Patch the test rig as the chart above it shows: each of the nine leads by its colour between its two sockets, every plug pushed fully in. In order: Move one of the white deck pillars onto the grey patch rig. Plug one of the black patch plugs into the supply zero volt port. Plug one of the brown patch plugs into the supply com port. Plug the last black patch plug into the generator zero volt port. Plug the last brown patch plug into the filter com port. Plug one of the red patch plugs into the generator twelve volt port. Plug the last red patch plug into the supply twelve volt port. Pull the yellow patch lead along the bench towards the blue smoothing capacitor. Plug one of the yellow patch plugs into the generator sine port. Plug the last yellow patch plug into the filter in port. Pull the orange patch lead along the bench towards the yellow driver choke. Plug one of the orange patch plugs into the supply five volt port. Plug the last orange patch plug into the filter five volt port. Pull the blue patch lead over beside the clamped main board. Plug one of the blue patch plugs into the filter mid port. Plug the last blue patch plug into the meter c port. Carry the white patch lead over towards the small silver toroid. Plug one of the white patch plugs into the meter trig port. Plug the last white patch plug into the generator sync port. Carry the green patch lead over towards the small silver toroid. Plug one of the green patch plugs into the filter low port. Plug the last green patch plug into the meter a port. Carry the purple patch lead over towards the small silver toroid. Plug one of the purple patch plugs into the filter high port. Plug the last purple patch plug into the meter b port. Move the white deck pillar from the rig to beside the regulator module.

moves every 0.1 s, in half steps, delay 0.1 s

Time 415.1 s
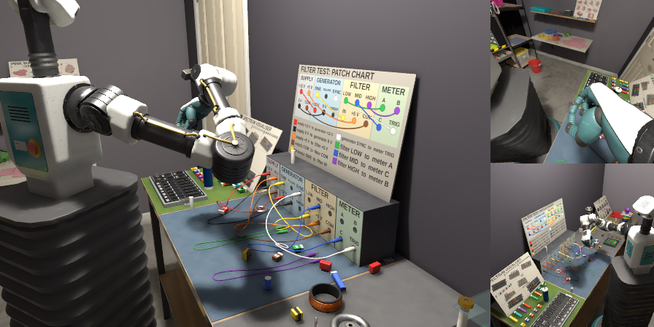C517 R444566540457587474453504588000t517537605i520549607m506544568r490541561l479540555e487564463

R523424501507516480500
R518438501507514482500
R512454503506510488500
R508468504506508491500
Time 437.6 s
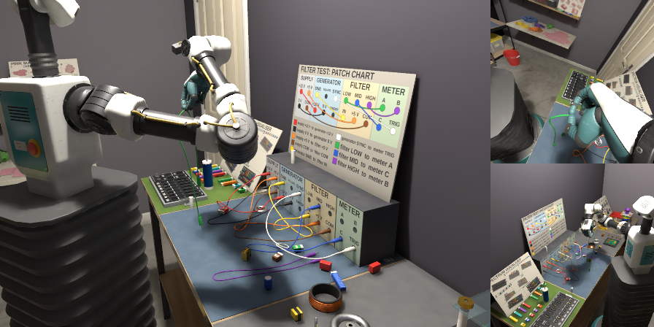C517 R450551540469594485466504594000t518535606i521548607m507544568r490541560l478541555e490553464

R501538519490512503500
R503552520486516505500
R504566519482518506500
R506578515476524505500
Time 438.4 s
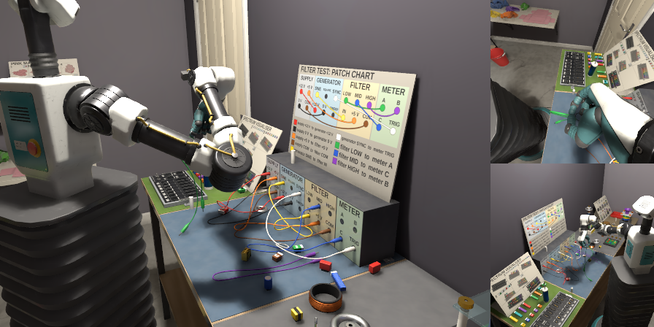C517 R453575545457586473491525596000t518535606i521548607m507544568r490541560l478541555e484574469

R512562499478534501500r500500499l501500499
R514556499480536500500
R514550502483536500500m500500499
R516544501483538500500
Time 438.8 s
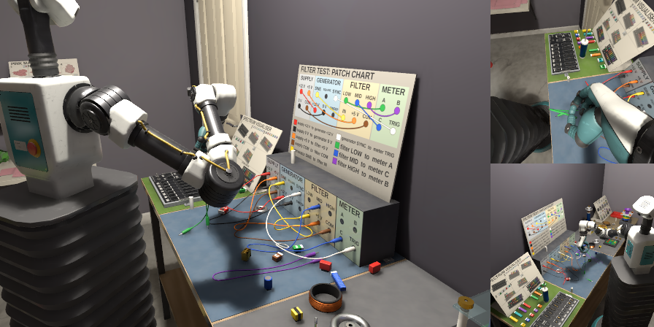C517 R455589545449581471512540591000t518535606i521548607m507544567r490541560l479541554e478583468

R514542502484538499500
R514540502486538498500m500500501
R514540502488540497500r499500501l500500501
R515538504489540496500
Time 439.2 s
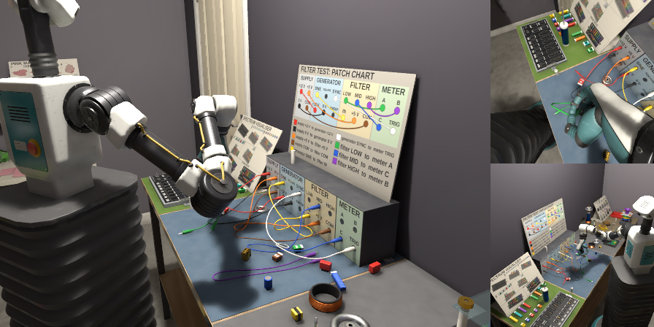C517 R459598545442578477535550580000t518535606i521548607m507544567r490541559l479541554e473589467

R515536504492540496500
R515536504495540494500
R515532504498540491500
R514528505500540490500
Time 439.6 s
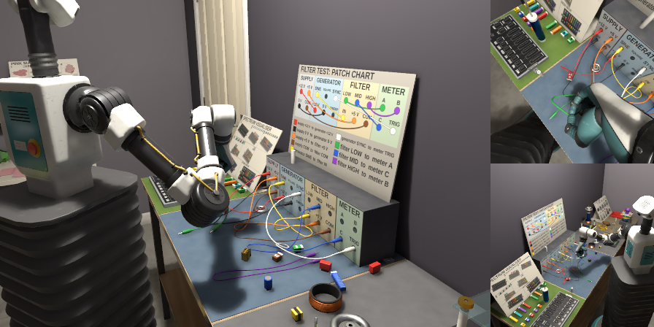C517 R462606546439579489557553564000t518535606i521548607m507544568r490541560l478541555e468595465

R514526505501540492500
R515526506501540492500
R515524506503540490500
R515522504504540492500
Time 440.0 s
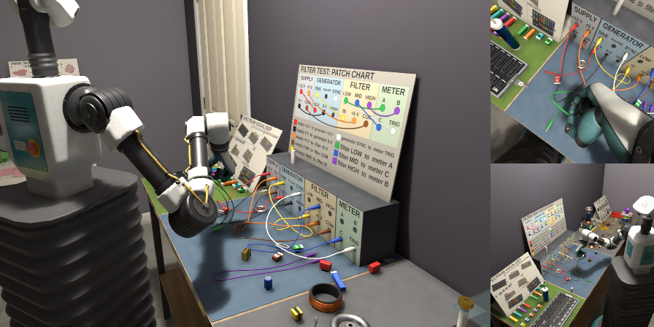C517 R466611547443582506575549546000t518535606i521548607m507544568r490541560l478541555e459602465

R515520504506540491500
R517518503505540494500
R515516504505540494500
R518516504505542494500
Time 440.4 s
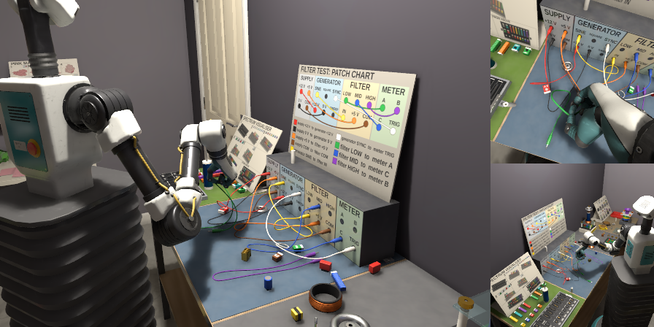C517 R470616548451584523587543525000t518535606i521548607m507544568r490541560l478541555e449609466

R518516507504542495500
R520518510504540495500
R523518511502540496500
R526518511501540494500
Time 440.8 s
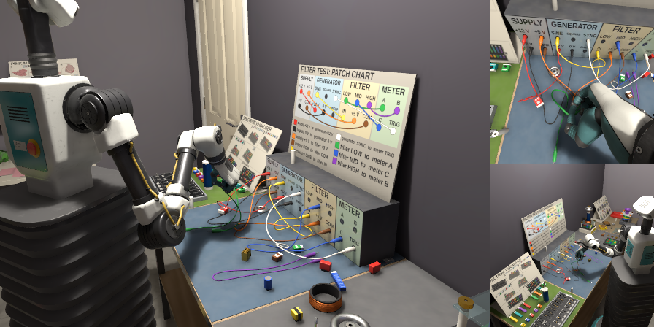C517 R474620549463585538592540500000t518535606i521548607m507544568r490541560l478541555e437615472

R527518513499542496500
R530522513496542495500
R533522515492540496500
R536524515490540497500m500500499r500500499l500500499
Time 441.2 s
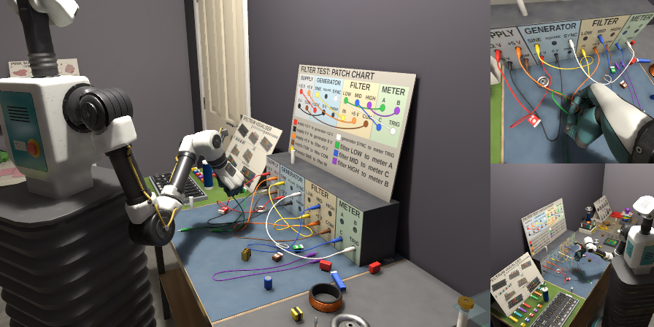C517 R481624552478585547589538474000t518535606i521548607m507544568r490541560l478541555e429618481

R537522517490540497500
R539526516489540498500
R542524516487540500500
R542524516486540501500m500500501
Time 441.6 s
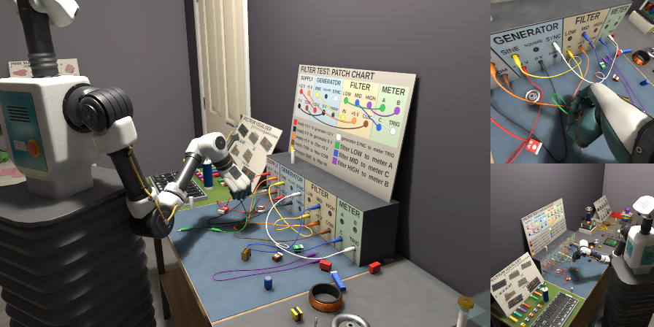C517 R489630555491589545579534449000t518535606i521548607m507544567r490541560l478541554e428617492

R542524516486540501500r500500501l501500501
R539524516486538501500
R537522513486538498500
R534518512485538496500
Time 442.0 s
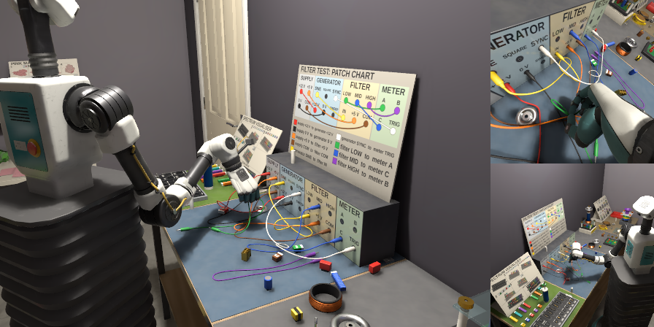C517 R498635558502593537561528426000t518535606i521548607m507544568r490541560l478540555e432614503

R531516512482538493500
R527514513483534490500
R521512512483530487500
R517510510485526486500
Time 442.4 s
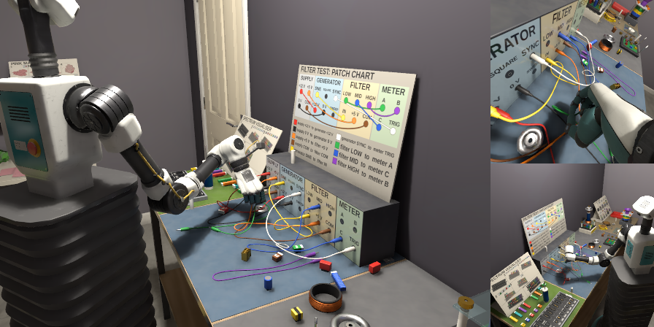C517 R506640560513596524541517411000t518535606i521548607m507544568r490541561l479541555e436609513

R512506506488520487500
R508504504490514490500
R504502502493510490500
R501500502
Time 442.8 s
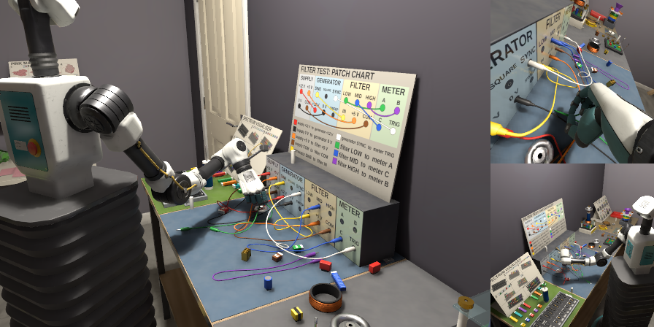C517 R509642561524596513528505404000t518535606i521548607m507544568r490541561l479541555e437605520

hold
hold
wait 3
R499496496
R498496494
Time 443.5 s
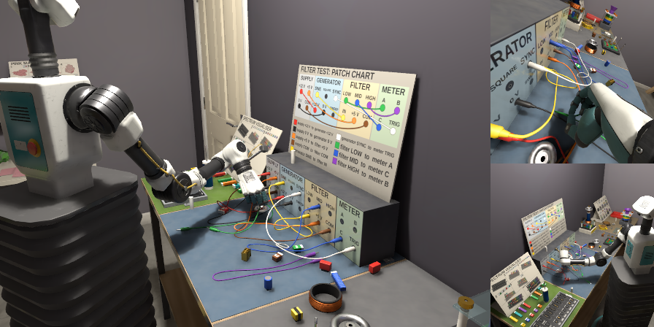C517 R510642561527596511526503404000t518535606i521548607m507544568r490541561l479541555e437604522

hold
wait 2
Rt500502499i500498498
Rt500499500i499505500m500499503r500500502l500500501
Rt500495501i498513500m500499505r500501503l500500502
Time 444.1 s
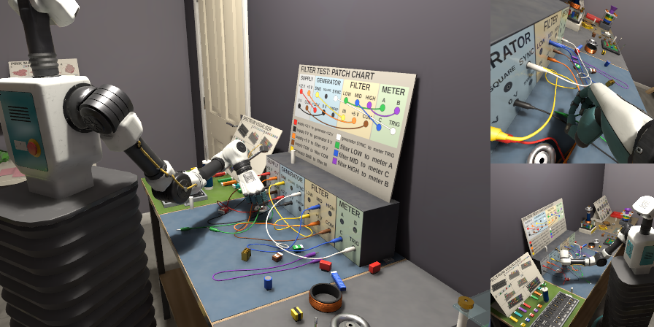C517 R510642560527596511526503404000t518535606i521548607m507544568r490541561l479541555e437605521

Rt500493501i497517501m500500506r500501504
Rr500500502l500500502
Rr500500502
Rr500499501l500500501
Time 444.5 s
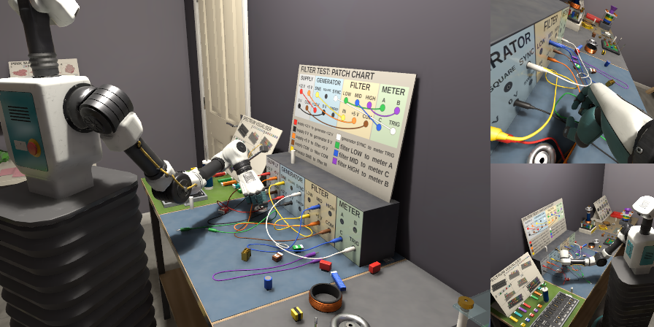C517 R510642560527596511526503404009t518530607i518564608m507544574r490542564l478540557e437605521

hold
Rr500499501l500499501
hold
R498494497501492502500l501499501
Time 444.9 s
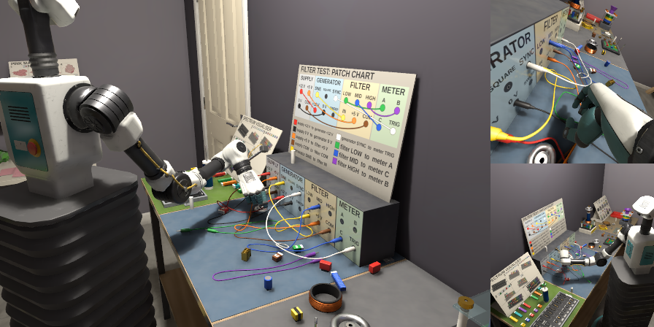C517 R510642560527596511526503404011t518529607i517565608m507544574r490541565l478540558e437605521

R500488493504478505500
R500480487505462506500
R498474484506450508500
R491472482506444505500
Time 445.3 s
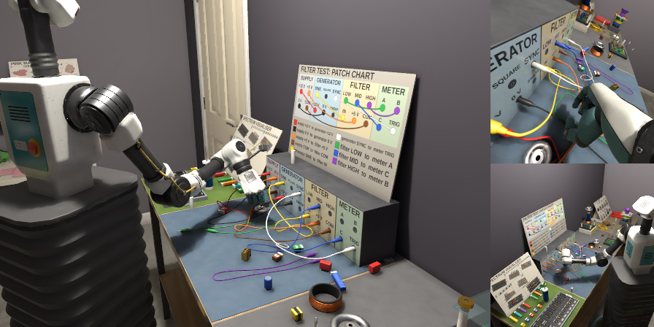C517 R510641560522596516539506408012t518528607i517565608m507544574r490540566l479539559e436607517

R487470482505440504500
R481470481503440500500
R476470481502440499500
R469476481502440496500
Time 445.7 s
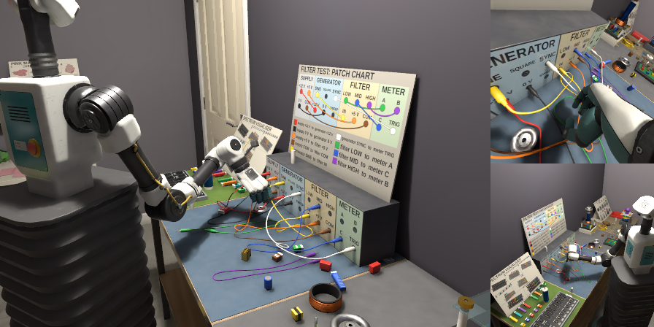C517 R508635557511596526572510431011t518528607i517565608m507544574r490540566l479539559e434613504

R463482483504440495500
R458490484504438495500
R454498484505438496500
R452510486505440496500
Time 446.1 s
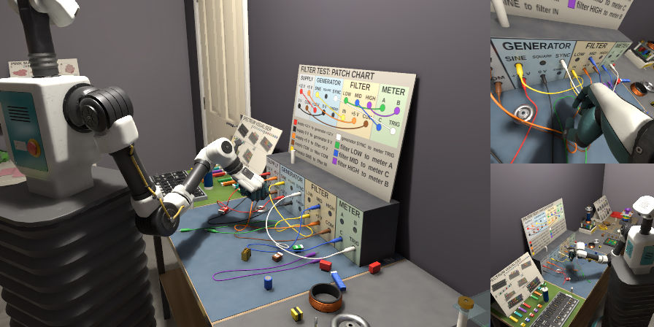C517 R501632553502595530594509466011t518528607i517565608m507544574r490540566l479539559e431617489

R453518487503440498500
R455524486503440498500
R458526484503438498500
R463524483503440498500
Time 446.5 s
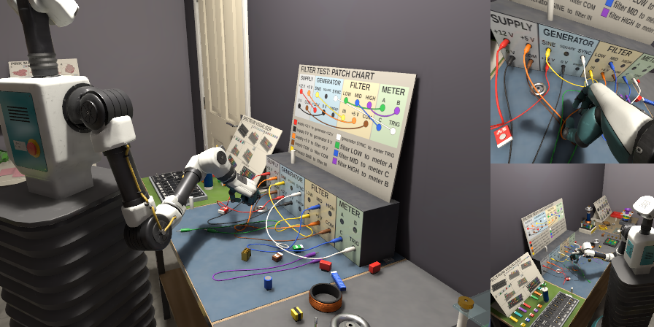C517 R491636550491595531599507508011t518528607i517565608m507544574r490540566l479539559e429617471

R464520482502440496500
R463518480501440494500
R460518480501438494500
R457518479502440496500
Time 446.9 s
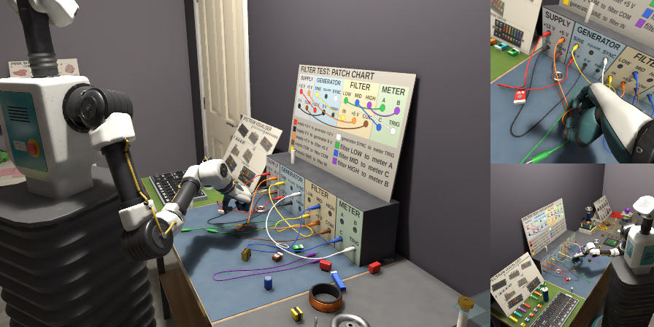C517 R484640546482595526588504547011t518528607i517565608m507544574r490540566l479539559e434610452

R457520479503444498500
R463524480503452498500
R474528485503464498500
R483526490502478499500
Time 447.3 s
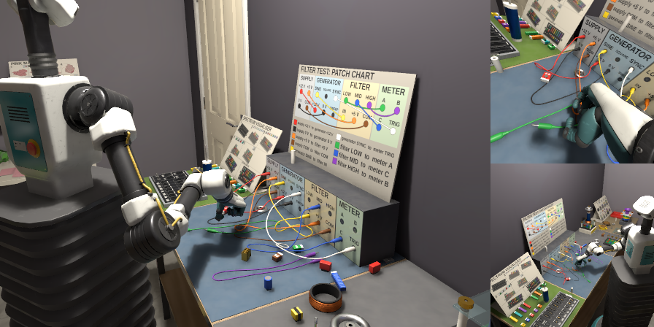C517 R475644541476595519563501577011t518528607i517565608m507544574r490540566l479539559e442600438

R490514497500490500500
hold
R500498503
hold
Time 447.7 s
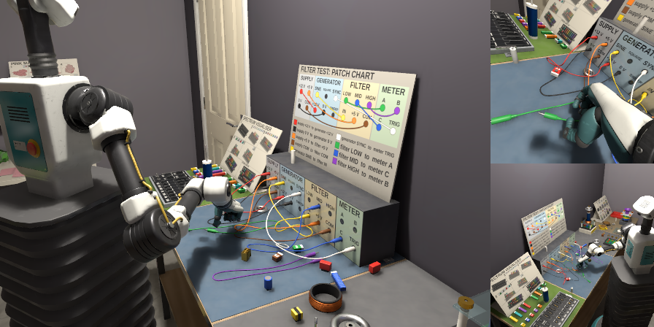C517 R473648540474595517555500583011t518528607i517565608m507544574r490540566l479539559e442599436

hold
hold
R500498503
R499500506
R500500507
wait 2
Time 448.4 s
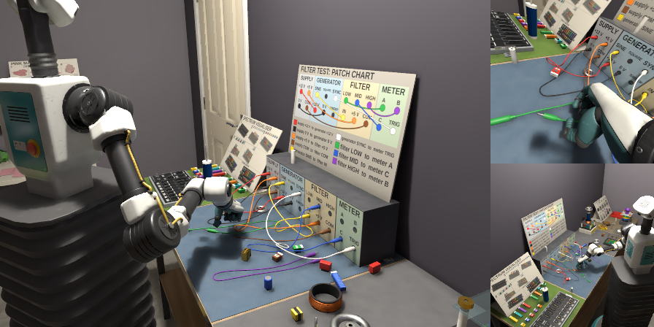C517 R473648540474595517555500583011t518528607i517565608m507544574r490540566l479539559e442600437

R498498501
hold
R492498503500496500500
R482502506500488500500
R468504511500480500500
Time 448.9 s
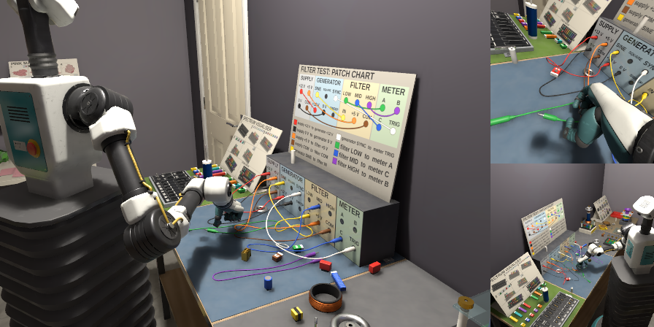C517 R473648540474595517555500584011t518528607i517565608m507544574r490540566l479539559e442599437

R455508513500472500500
R446508518500466500500
R442510516500464500500
R442510516498462501500
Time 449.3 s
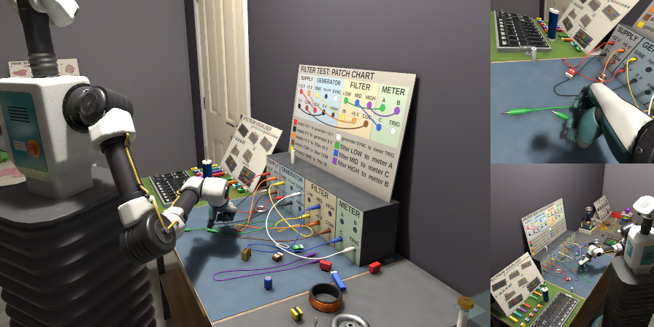C517 R465650542472595512539500592011t518528607i517565608m507544574r490540566l479539559e438603440

R442510516498462501500
R442510516500464500500
R442510516500464500500
R442510516500464500500
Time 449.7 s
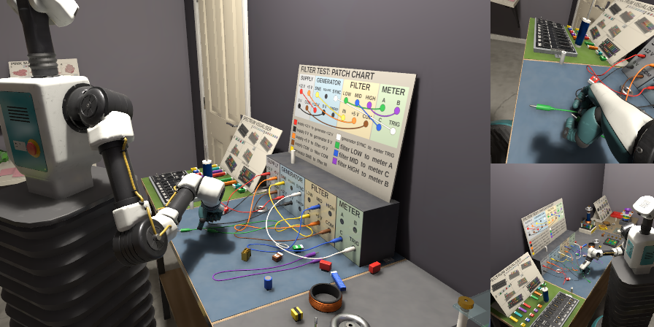C517 R454652544470595505515500599011t518528607i517565608m507544574r490540566l479539559e431609447

R442508516498462501500
R450512512498470501500
R466520508500482500500
R481526501
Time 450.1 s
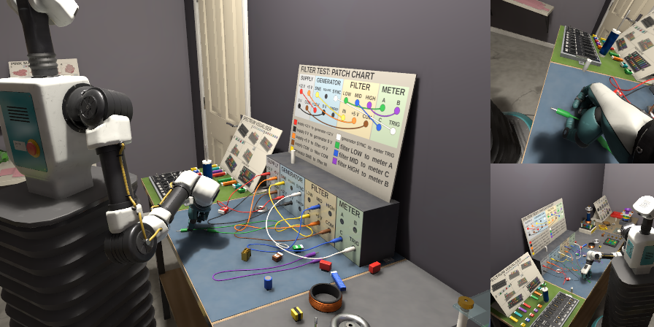C517 R443655547469595497490500600011t518528607i517565608m507544574r490540566l479539559e422615456

R493524500
R498518501
hold
Rt499500500
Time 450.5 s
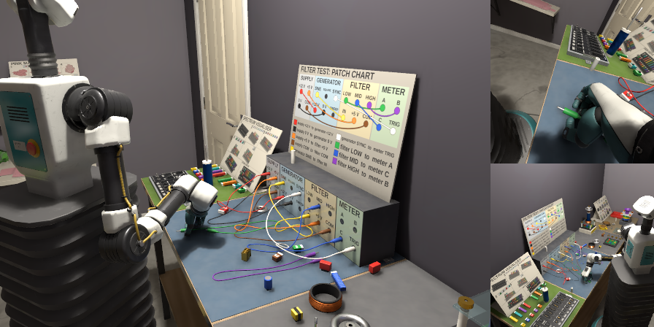C517 R441659547470595497488500599011t518528606i517565608m507544574r490540566l479539559e419616458

hold
hold
Rt499505500i500495500
hold
hold
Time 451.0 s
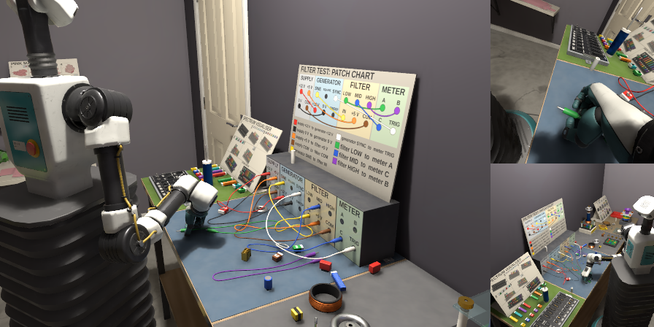C517 R441659547470595497488500599009t518530606i518563608m507544574r490540566l479539559e418616458

Ri500495500
hold
Rt499499501i500496501
Rt499497501
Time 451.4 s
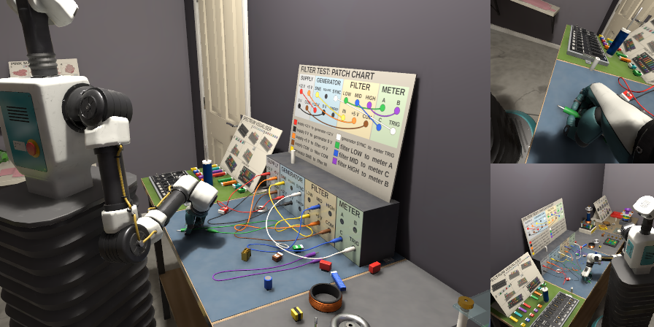C517 R441659547470595497488500599003t518533606i518559607m507544574r490540566l479539559e418616458

Rt500501500i500499499m500500499
Rt500504499i501497498m500500497r500500498l500500498
Rt500506498i501496498r500500497
Ri501496498m500500497l501500497
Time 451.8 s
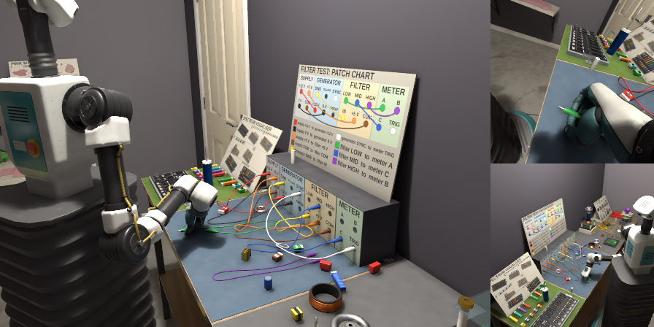C517 R441659547470595497488500599002t518534605i519557607m507544572r490540565l479539558e418616458

Rt500505498i501495498m500500497r500500497
Rm500500497r500500497l501501498
Rm500500497l501501498
Rm500500497r500500497l500500498
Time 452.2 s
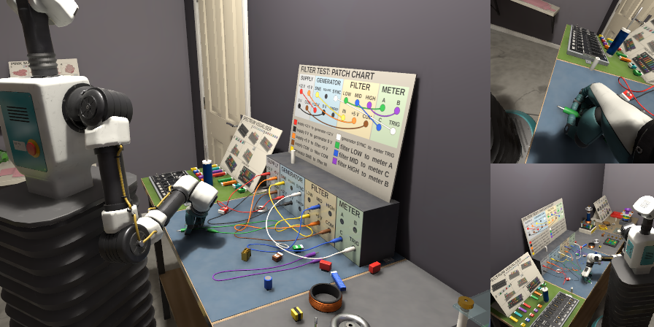C517 R441660547470595497488500599001t518535605i519557607m507544569r490540561l479540555e418616458

Rt500506498i500493498m500500497l500500498
R498496501t501512495i502488494m500500497r500501497
R498488501t502518491i503483490l500501498
R500480503t502517491i503484490m500501498
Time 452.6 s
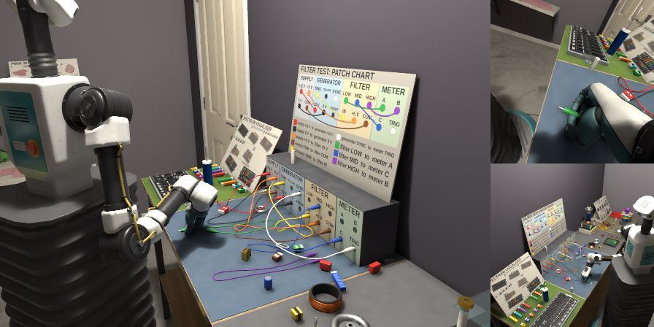C517 R441659547470595496488500599000t518535605i519556607m507544565r490541559l479540553e418616458

R500472503t502513493i503487493m500501498r500501498l500501498
R505466504500512500500t501508496i502491496m500501498
R511458502499526498500l500501499
R520450500496542498500i502491495r499501499
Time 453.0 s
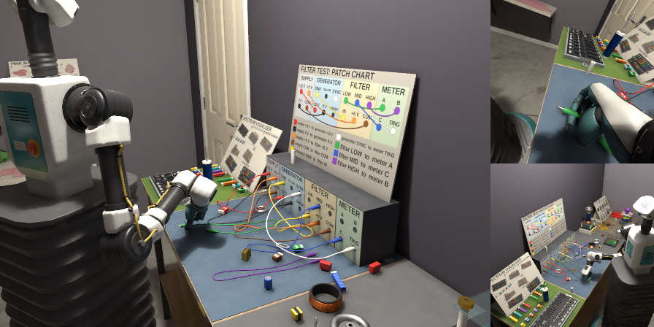C517 R441654547469595498493500600000t518535606i520556608m507545563r490542556l478541551e419615457

R527440500496554498500
R533436501494560499500t501510495i499490494
R536438501496560501500t502512494i501488493r500501500
R540446500496560501500t502514493i502487492
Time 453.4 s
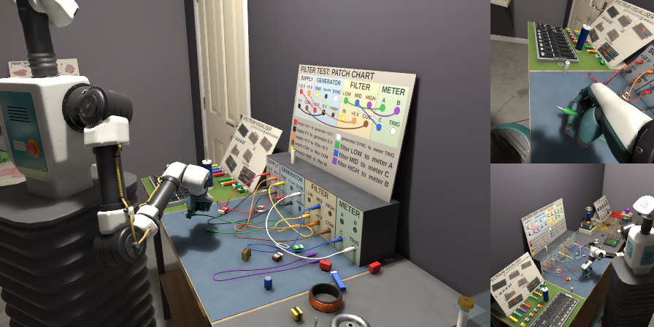C517 R447643547471595506528503596000t518535606i518556608m507545563r490542556l478542551e417615454

R543452501494562502500t502516491i503485490
R547460500494560502500t503517490i504484489
R549462499496560501500t502519488i503482487
R552466496497560500500t503519488
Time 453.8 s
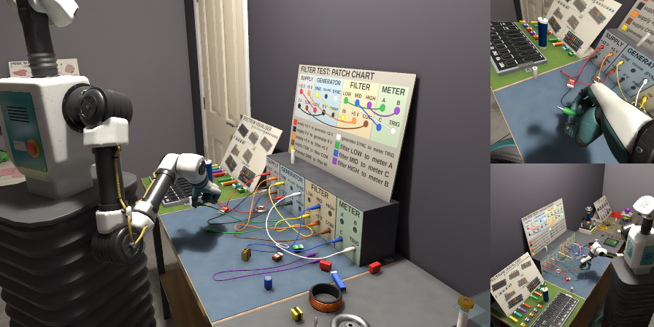C517 R456634547474595515565506576000t518536606i519556608m507545563r490543556l478542551e414616458

R551468495498560501500i504482488
R554468495500560500500
R554468495502560499500
R556470496503560498500
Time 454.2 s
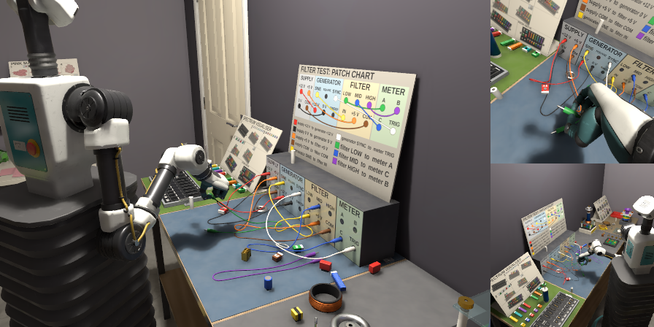C517 R467627546481595525590507543000t518536606i519556608m507545563r490543556l478542551e413618465

R558472494503562498500
R558476492502560499500
R558480492500560497500
R560486490499560496500
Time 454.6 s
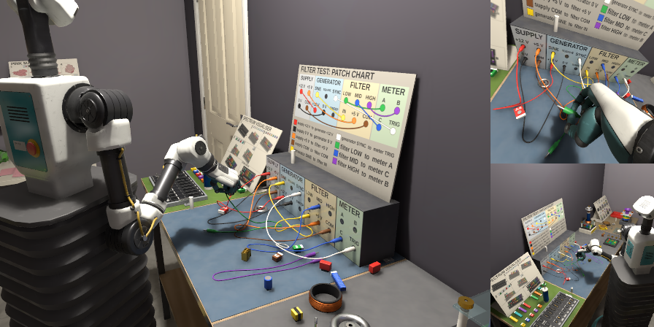C517 R480622544494594532600506503000t518536606i519556608m507545563r490543556l478542551e416619473

R562490489499562496500
R565492484496562495500
R567496483496560495500
R571500482498560494500t502517490i504483489
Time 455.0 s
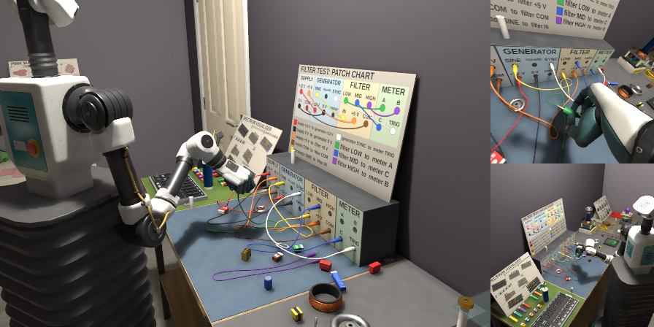C517 R493621541510595531592503462000t518536606i519556608m507545563r490543556l478542551e423619481

R576502481498560491500t502515491i503485490
R583508484498560491500t502514493i503487492r500500499
R586514489500560493500i503486491
R593526498500556497500t502516491i504485490
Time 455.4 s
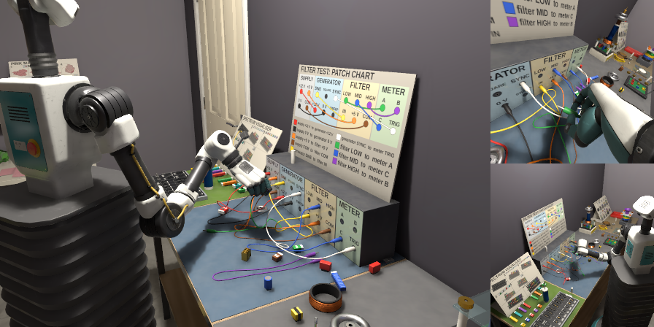C517 R510622537526594523569498428000t518536606i519556608m507545563r490543556l478542551e435616487

R596536506500552503500t502518489i504483488
R592538514500540507500t502519489i504482488
R581536519500528507500
R564530520
